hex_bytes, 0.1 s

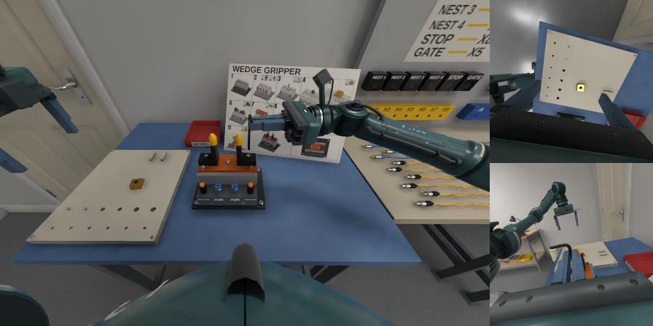R 19 177 314, -100 0 -9, -9 0 100, 5. L -385 189 255, 0 100 1, -1 -1 100, 110. Base. Head 0 43. Camera 1247, 0 68 73, 100 0 0

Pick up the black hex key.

7FA7FC7FB800800800FEE800800800800800800000800800800800800
